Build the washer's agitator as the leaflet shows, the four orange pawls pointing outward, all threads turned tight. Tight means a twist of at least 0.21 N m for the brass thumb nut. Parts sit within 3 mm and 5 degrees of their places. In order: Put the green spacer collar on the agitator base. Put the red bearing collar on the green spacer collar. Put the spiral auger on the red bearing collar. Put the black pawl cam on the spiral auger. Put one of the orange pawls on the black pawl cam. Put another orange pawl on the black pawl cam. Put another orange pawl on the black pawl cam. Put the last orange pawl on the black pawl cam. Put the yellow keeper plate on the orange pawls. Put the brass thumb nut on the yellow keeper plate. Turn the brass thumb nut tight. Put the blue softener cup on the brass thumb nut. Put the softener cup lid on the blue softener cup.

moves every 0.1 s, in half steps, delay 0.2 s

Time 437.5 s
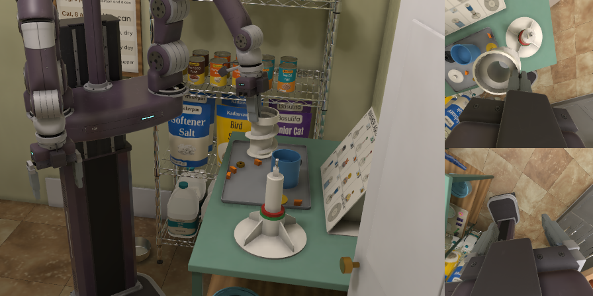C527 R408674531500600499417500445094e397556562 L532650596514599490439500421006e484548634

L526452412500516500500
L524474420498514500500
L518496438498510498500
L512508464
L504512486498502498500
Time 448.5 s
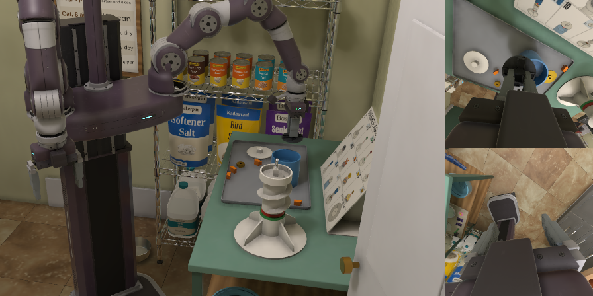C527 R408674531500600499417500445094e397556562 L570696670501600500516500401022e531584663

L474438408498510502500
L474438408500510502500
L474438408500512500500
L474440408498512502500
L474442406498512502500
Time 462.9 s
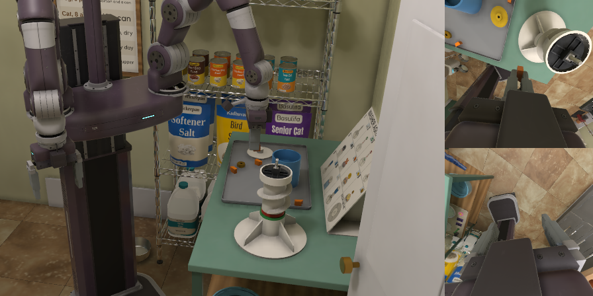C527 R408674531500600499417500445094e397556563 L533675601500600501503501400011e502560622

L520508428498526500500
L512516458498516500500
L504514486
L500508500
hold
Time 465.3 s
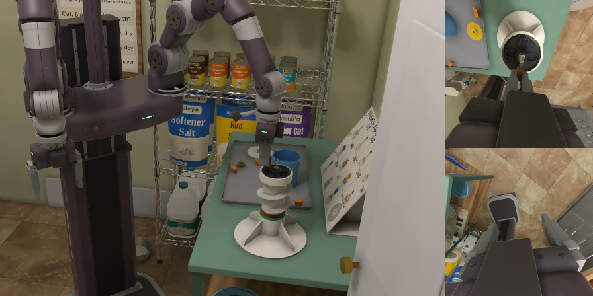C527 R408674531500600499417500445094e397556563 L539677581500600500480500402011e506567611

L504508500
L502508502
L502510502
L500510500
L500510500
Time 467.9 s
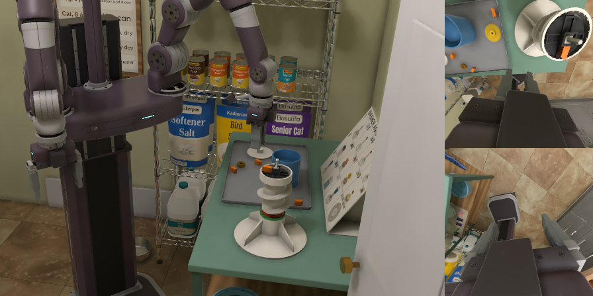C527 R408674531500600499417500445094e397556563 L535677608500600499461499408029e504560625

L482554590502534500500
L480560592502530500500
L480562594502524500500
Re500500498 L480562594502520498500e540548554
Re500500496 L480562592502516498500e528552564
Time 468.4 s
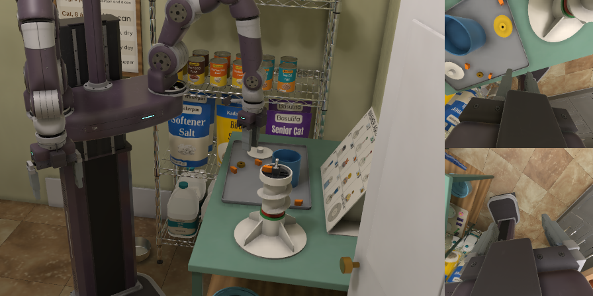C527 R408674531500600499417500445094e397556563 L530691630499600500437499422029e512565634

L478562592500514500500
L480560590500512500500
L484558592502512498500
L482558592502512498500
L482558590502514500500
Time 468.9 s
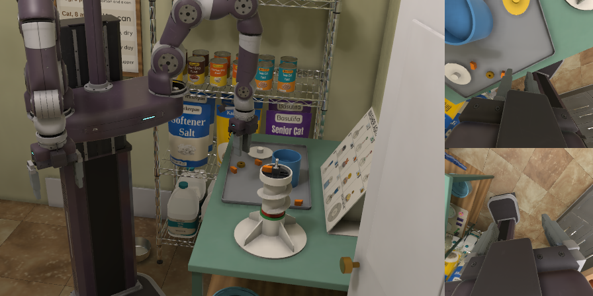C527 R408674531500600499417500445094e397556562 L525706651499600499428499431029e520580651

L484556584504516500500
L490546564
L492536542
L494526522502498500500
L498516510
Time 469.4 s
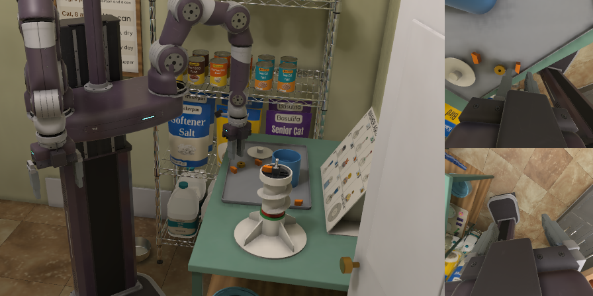C527 R408674531500600499417500445094e397556562 L521722672500600499420499440029e515595669

L500510502
L500506500
hold
hold
hold
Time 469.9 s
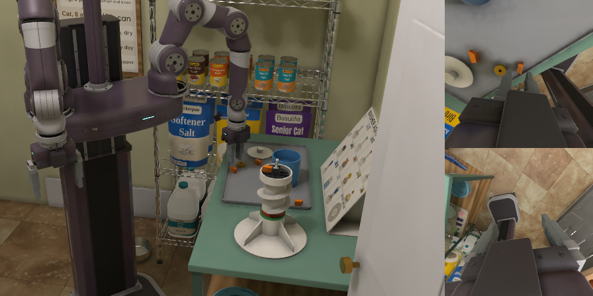C527 R408674531500600499417500445094e397556562 L521726674500600500421500439029e514600671

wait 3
L494516502500498500494
L490532502
L490534502
L494526502
L496518500
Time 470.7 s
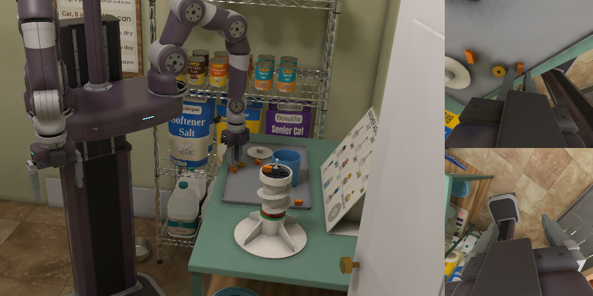C527 R408674531500600499417500445094e397556562 L520730675500600500421499438023e513604671

L498510500
L498506500
hold
L500500500
hold
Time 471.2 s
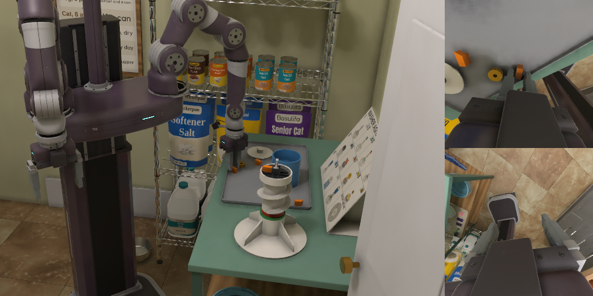C527 R408674531500600499417500445094e397556562 L519735675500600500421500438023e512609671

L498500500500500500477
hold
hold
L500498500
L500494500
L500476498
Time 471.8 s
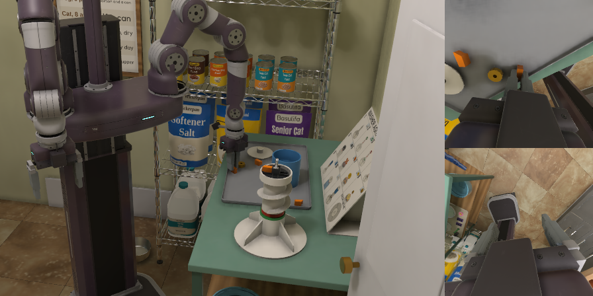C527 R408674531500600499417500445094e397556562 L519735675500600500421500438011e512609671

L500454494500502498500
L508438474500512498500
L514432450500522500500
L522430430500530502500
L526432420498534502500
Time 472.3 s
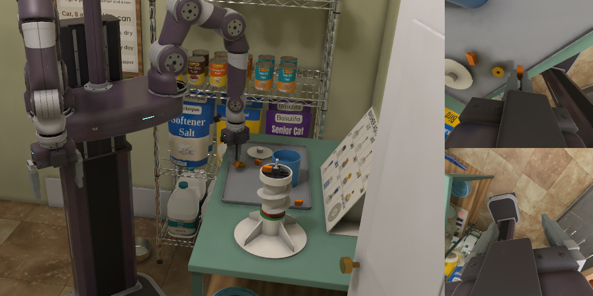C527 R408674531500600499417500445094e397556562 L521725672501600500418501443011e512601669

L526432416498534502500
L524432416498534500500
L524430416498532500500
L522436420496530502500
L516452438496524502500
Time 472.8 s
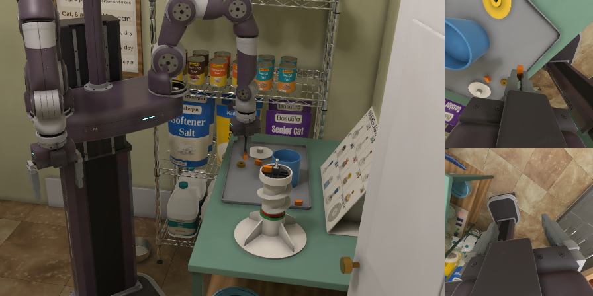C527 R408674531500600499417500445094e397556562 L528707651501600502405501469011e516582651

L510472460498514500500
L506480472498510500500
Re500500502 L506476474498508500500e516478476
L504478474500508500500
L506478472500510500500
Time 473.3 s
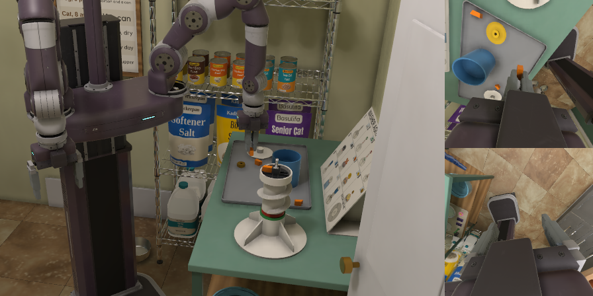C527 R408674531500600499417500445094e397556562 L532696638500600500401500484011e522570640

L510464454498514500500
L518444430498518500500
L524436414498520502500
L526434412498520502500
L528438410498520500500
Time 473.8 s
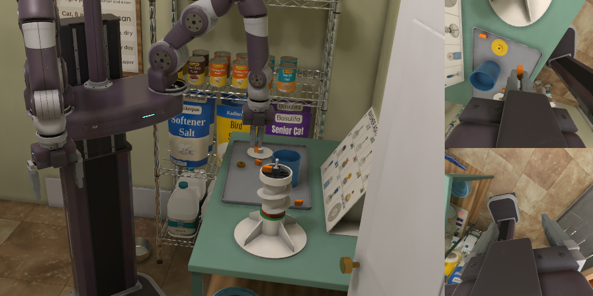C527 R408674531500600499417500445094e397556562 L536686626501600501400501496011e518563632

L530442408498520500500
L530456404498518500500
L532470402498516500500
L530490408498514500500
L526504420498512500500
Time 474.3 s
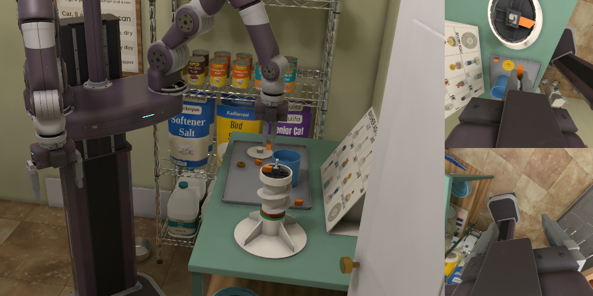C527 R408674531500600499417500445094e397556562 L544672602500600501401500513011e509559623

L516514446
L506516478
L500512498
hold
hold
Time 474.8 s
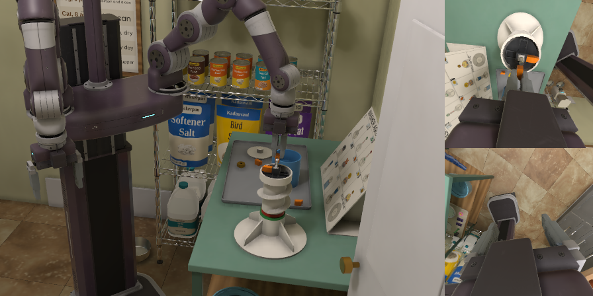C527 R408674530500600499417500445094e397556563 L549675587500600500402500520011e511565614

hold
hold
hold
hold
hold
L500502504
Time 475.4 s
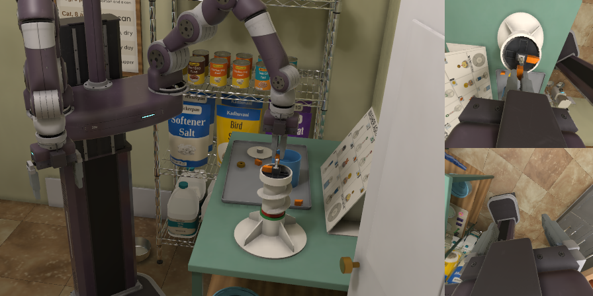C527 R408674531500600499417500445094e397556563 L549675588500600500402500520011e512565614

L500506504
L500508504
L500510502
L498510498
L496508496
L496506494
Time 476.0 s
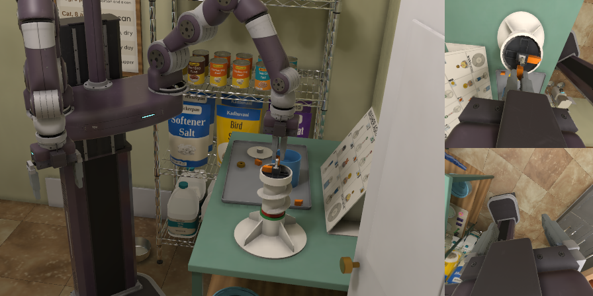C527 R408674531500600499417500445094e397556563 L549677588500600500402500520011e513567614

L496508496
L498510496
L498510498
L498510498
L498510498
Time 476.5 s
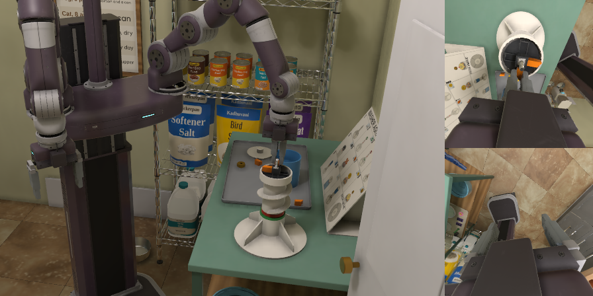C527 R408674531500600499417500445094e397556562 L549680587500600500402500520011e514568612

L498508498
hold
hold
hold
L500500500
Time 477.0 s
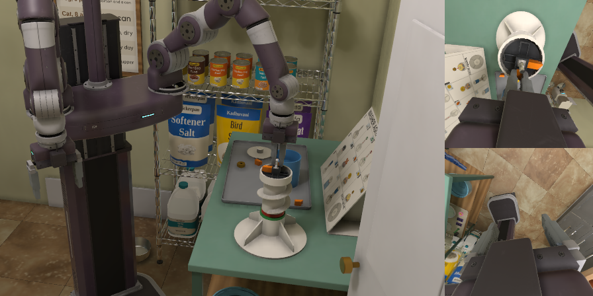C527 R408674531500600499417500445094e397556562 L549681587500600500402500520011e515569612

hold
hold
hold
L498498502
hold
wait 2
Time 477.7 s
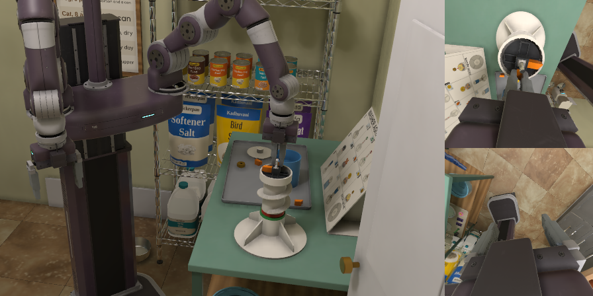C527 R408674531500600499417500445094e397556562 L549681587500600500402500520011e514569612

L498498502500500500511
hold
hold
hold
L500496504
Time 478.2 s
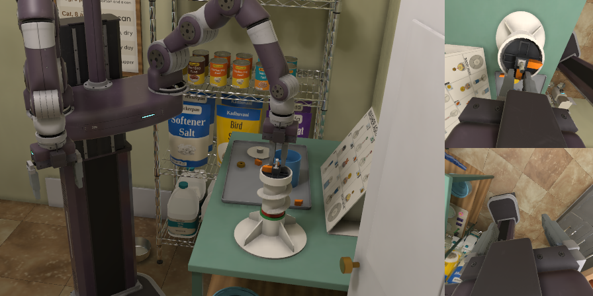C527 R408674531500600499417500445094e397556563 L549681587500600500402500520022e514569612

L498486514500496500500
L496478532500492500500
L496482568500486500500
L496492600500478500507
L494498616500474500500
L494500618500472500500
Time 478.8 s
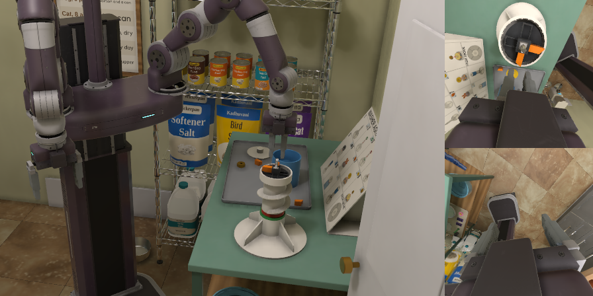C527 R408674530500600499417500445094e397556563 L549678597500600500401500512022e514565617

L494506616502470500500
L494514616502468502500
L494524614502468502500
L492534612502466500500
L492544608502466500500
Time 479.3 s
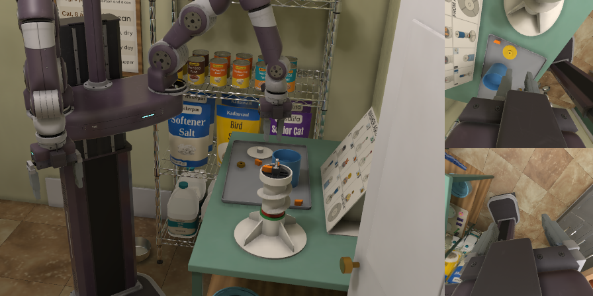C527 R408674531500600499417500445094e397556562 L548680627500600499401500486029e516561633

L494552606502468500500
L494558602502470500500
L494564596504470498500
L494568592504470498500
L492572590502472500500
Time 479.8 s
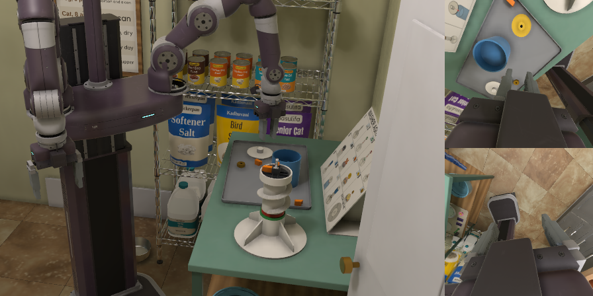C527 R408674531500600499417500445094e397556562 L546693654499600499409499458029e525568651

L492574588502474500500
L494574588502474498500
L494574586502474498500
L494570580502478500500
L494560564502484500500
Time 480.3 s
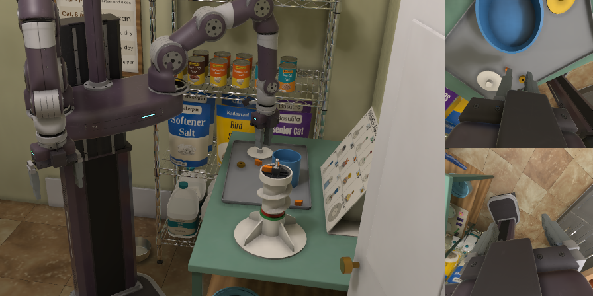C527 R408674531500600499417500445094e397556562 L545712676500600500422499437029e533585670

L496546544502488498500
L498532524
L498520510
L500510502
L498506500500498500500
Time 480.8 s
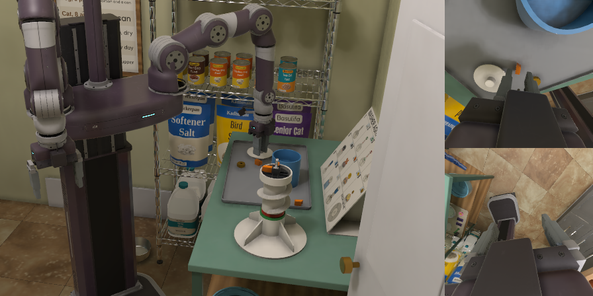C527 R408674531500600499417500445094e397556562 L545725688500600500430500429029e533599682

hold
L498500500500500500500
hold
hold
hold
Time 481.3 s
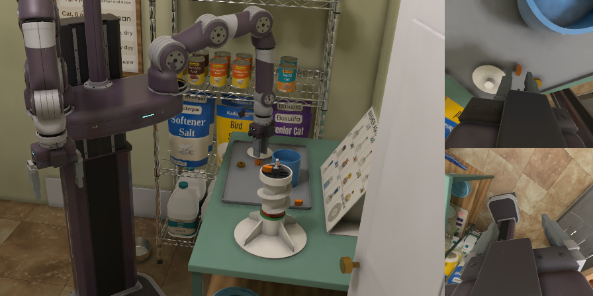C527 R408674531500600499417500445094e397556562 L545727689500600500430500428029e534601683

hold
L498498498
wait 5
L498498498
hold
hold
hold
L498514500500498500494
L496530500500496500500
L496534500
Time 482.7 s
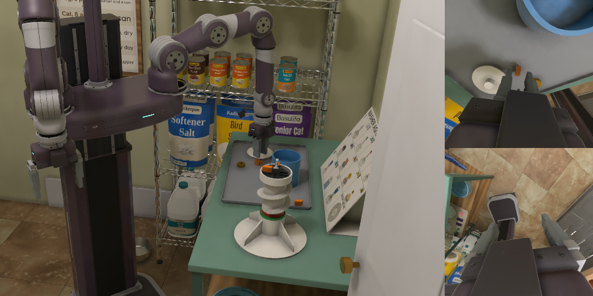C527 R408674531500600499417500445094e397556562 L545727688500600500430500428029e534601682

L498528500
L498518500
L498510500
L498506500
hold
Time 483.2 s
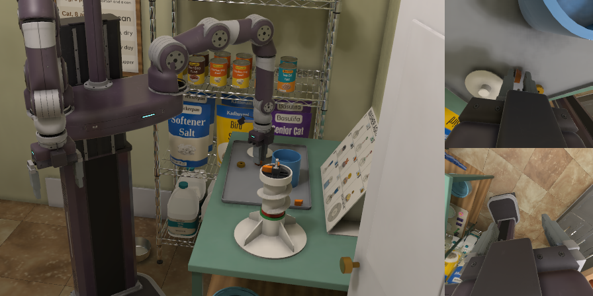C527 R408674531500600499417500445094e397556562 L545734688499600500432500427023e535609683

L498500500
L498498500500500498477
hold
L498498498500500500500
hold
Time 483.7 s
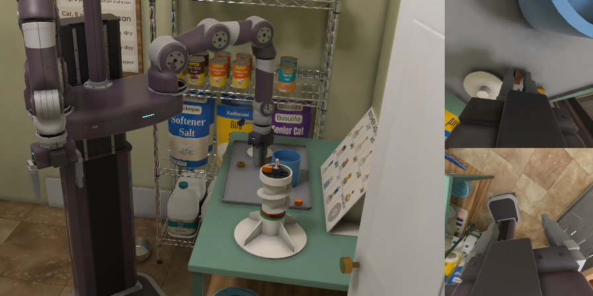C527 R408674531500600499417500445094e397556562 L545736689500600500432500427012e535610683

L498494500
L498474500
L498452500
L500436494
L500430486
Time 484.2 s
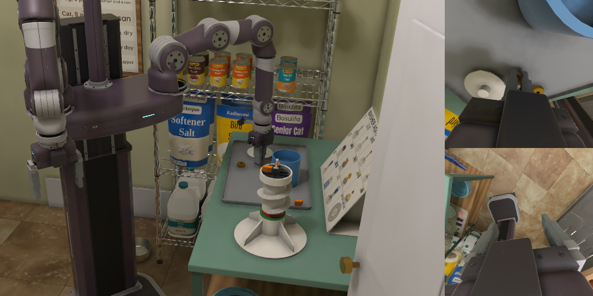C527 R408674531500600499417500445094e397556562 L544734689500600500432500427011e535608683

L502426464500494500500
L504422440500488500500
L506420424498484502500
L508422416498484502500
L508422414498486502500
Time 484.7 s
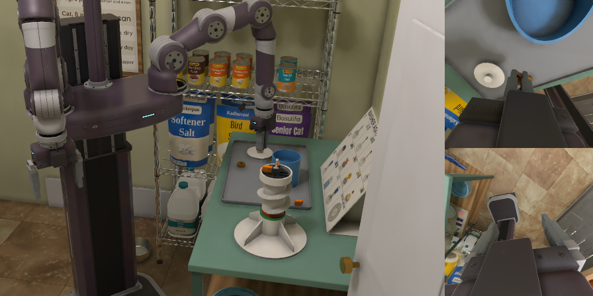C527 R408674531500600499417500445094e397556562 L545716682501600501435501424011e533590676

L508422414498486500500
L506422414498486500500
L506424410498486502500
L508428408498486502500
L508432406498486500500
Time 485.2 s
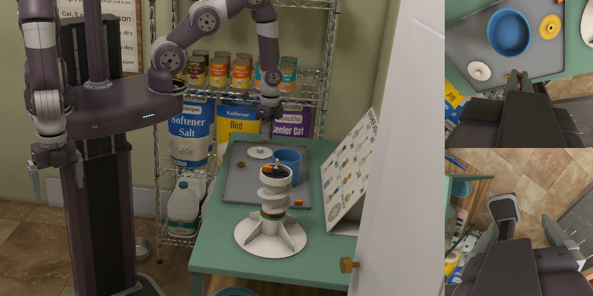C527 R408674531500600499417500445094e397556562 L548696660501600501445501416011e527572656

L508438404498484500500
L508444400498484502500
L508450394498488502500
L510456392498492500500
L508468390498492500500
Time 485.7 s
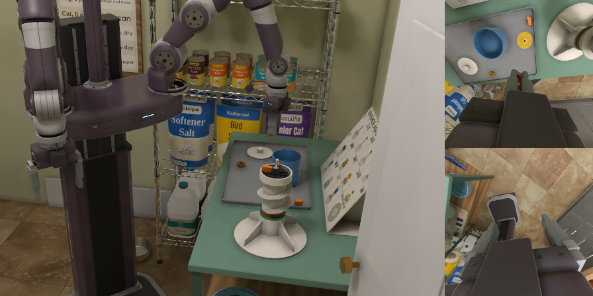C527 R408674531500600499417500445094e397556562 L550680638500600501456501410011e517561640

L510476386498490500500
L510486386498488500500
L510494386498486500500
L508498384498484500500
L508500388496482500500
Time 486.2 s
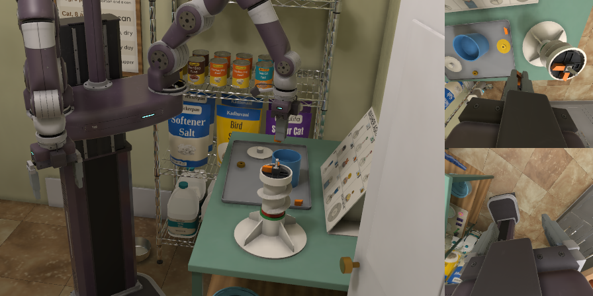C527 R408674531500600499417500445094e397556562 L553671607500600501465501406011e513561625

L506504402496482500500
L506510420498486500500
L504516452
L502518482
L500512498
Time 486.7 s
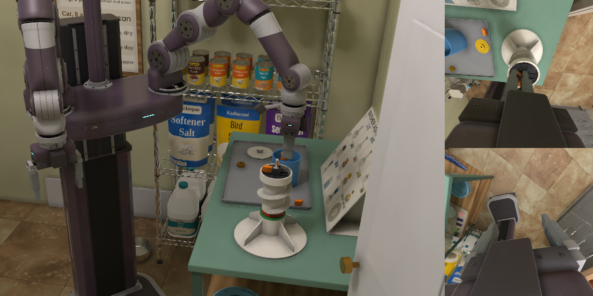C527 R408674531500600499417500445094e397556563 L555672581500600501479501402011e514569611

hold
hold
hold
hold
hold
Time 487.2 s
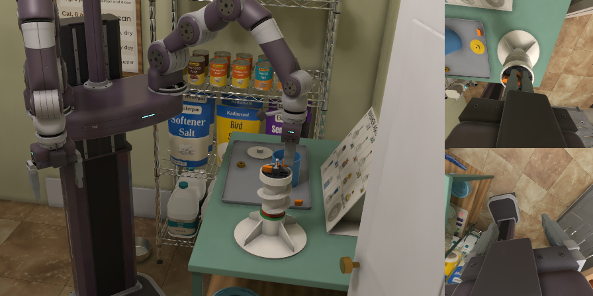C527 R408674531500600499417500445094e397556563 L556675578500600500480500402011e515572609

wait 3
L498498502
hold
hold
L498500502
L498506502
L498510502500498500500
L498510500
L496508500
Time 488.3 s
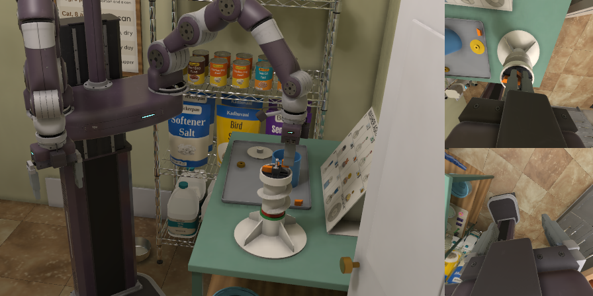C527 R408674531500600499417500445094e397556563 L556676578500600500480500402011e515572609

L494508502
L490508504
L490506504
L494508502
L494510502500500500500
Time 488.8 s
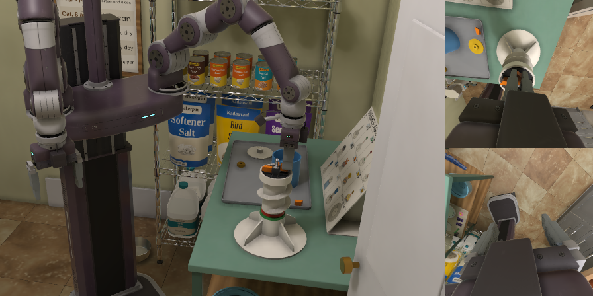C527 R408674531500600499417500445094e397556563 L555679579500600500481500402011e516573608

L494512502
L494510502
L494510504
L494508504
hold
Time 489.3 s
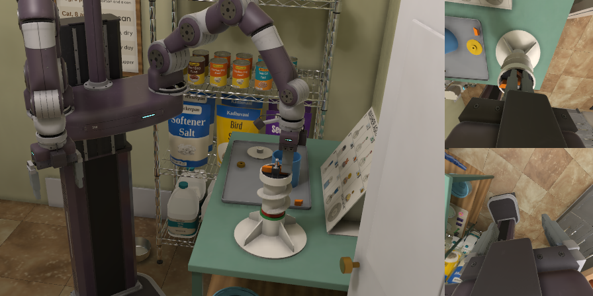C527 R408674531500600499417500445094e397556563 L555681578501600500481500402011e516574608

hold
L498498502500500500500
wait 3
L498498502500500500511
hold
hold
L498498500
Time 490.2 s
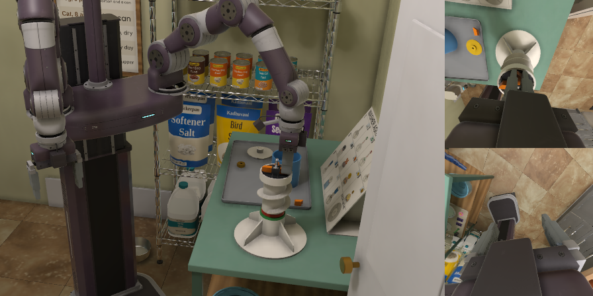C527 R408674531500600499417500445094e397556563 L555682578501600500481500402016e516575608

L498492500
L496474502
L498458510
L506454526500498502500
L518462548500494502500
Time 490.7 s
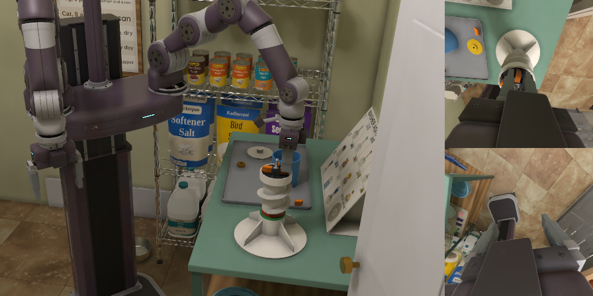C527 R408674531500600499417500445094e397556563 L555679579501600500481500402022e516573608

L532482574500490500500
L540506588500490500507
L540536586502490500500
L536560578502492500500
L530578568502498500500
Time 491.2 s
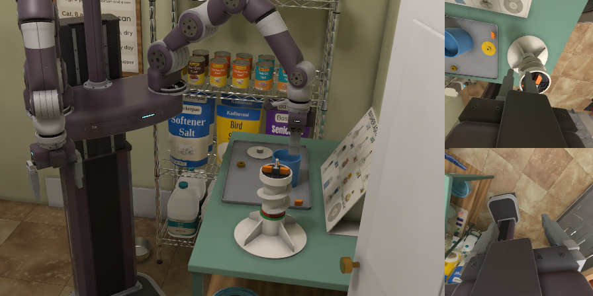C527 R408674531500600499417500445094e397556563 L562674595500600499487499401029e517568618

L524586558500502498500
L522592550500504498500
L520594548
L518596546500502498500
L516596542500504498500
